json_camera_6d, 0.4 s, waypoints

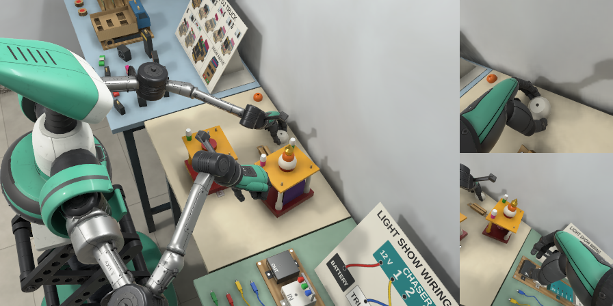R 49 104 1189, 0 64 77, 92 -30 25, 25, tips 14 27 125, 24 67 125, 6 67 125, -10 41 66, -21 39 59. L 179 -61 1673, 36 67 65, -30 74 -61, 47, tips 15 -17 124, 24 -79 126, 7 -81 125, -10 -40 63, -21 -39 57. Base. Camera 1265, 0 -64 -77
{"right": {"position": [0.049, 0.104, 1.189], "rotation": [-0.395, -0.706, 0.588, 0.919, -0.303, 0.254], "gripper": 0.025, "thumb": [0.014, 0.027, 0.125], "index": [0.024, 0.067, 0.125], "middle": [0.006, 0.067, 0.125], "ring": [-0.010, 0.041, 0.066], "little": [-0.021, 0.039, 0.059]}, "left": {"position": [0.179, -0.061, 1.673], "rotation": [0.884, -0.028, -0.466, -0.296, 0.739, -0.606], "gripper": 0.047, "thumb": [0.015, -0.017, 0.124], "index": [0.024, -0.079, 0.126], "middle": [0.007, -0.081, 0.125], "ring": [-0.010, -0.040, 0.063], "little": [-0.021, -0.039, 0.057]}, "base": [0.000, 0.000, 0.000]}

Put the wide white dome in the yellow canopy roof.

{"right": {"position": [0.050, 0.104, 1.190], "rotation": [-0.395, -0.706, 0.588, 0.919, -0.302, 0.254], "gripper": 0.025, "thumb": [0.015, 0.026, 0.125], "index": [0.024, 0.067, 0.125], "middle": [0.006, 0.067, 0.125], "ring": [-0.010, 0.041, 0.065], "little": [-0.021, 0.039, 0.059]}, "left": {"position": [0.157, -0.080, 1.627], "rotation": [0.823, 0.090, -0.561, -0.460, 0.683, -0.567], "gripper": 0.032, "thumb": [0.015, -0.027, 0.123], "index": [0.023, -0.071, 0.125], "middle": [0.006, -0.075, 0.124], "ring": [-0.010, -0.040, 0.059], "little": [-0.021, -0.040, 0.054]}, "base": [0.000, 0.000, 0.000]}
